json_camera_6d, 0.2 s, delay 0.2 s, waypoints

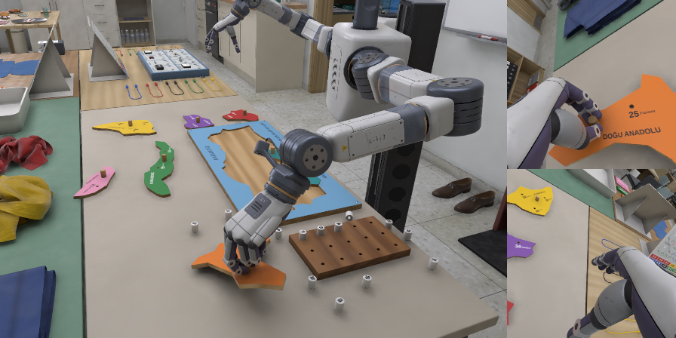R -120 -471 1616, -1 89 46, -100 0 -2, 96, tips 15 -12 123, 21 106 124, 4 106 125, -13 107 122, -28 104 102. L -12 165 721, -1 89 46, 84 -24 49, 5, tips 15 -37 124, 24 -56 125, 5 -58 125, -10 -40 59, -21 -40 54. Base. Camera 549, 1 -89 -46
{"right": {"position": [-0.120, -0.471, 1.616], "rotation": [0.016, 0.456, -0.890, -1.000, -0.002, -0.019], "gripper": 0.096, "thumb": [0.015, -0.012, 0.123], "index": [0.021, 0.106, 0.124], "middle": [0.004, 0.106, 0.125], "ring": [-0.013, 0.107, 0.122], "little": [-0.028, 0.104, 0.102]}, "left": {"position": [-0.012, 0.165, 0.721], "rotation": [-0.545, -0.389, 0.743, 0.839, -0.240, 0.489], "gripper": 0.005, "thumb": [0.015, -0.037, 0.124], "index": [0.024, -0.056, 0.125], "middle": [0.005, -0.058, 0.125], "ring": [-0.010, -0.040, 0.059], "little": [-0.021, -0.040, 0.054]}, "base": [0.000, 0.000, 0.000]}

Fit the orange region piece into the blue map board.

{"right": {"position": [-0.120, -0.471, 1.616], "rotation": [0.016, 0.456, -0.890, -1.000, -0.002, -0.019], "gripper": 0.096, "thumb": [0.015, -0.012, 0.123], "index": [0.021, 0.106, 0.124], "middle": [0.004, 0.106, 0.125], "ring": [-0.013, 0.107, 0.122], "little": [-0.028, 0.104, 0.102]}, "left": {"position": [-0.012, 0.112, 0.694], "rotation": [-0.537, -0.390, 0.748, 0.843, -0.243, 0.480], "gripper": 0.000, "thumb": [0.016, -0.052, 0.119], "index": [0.022, -0.052, 0.123], "middle": [0.006, -0.053, 0.123], "ring": [-0.010, -0.041, 0.057], "little": [-0.021, -0.041, 0.052]}, "base": [0.000, 0.000, 0.000]}
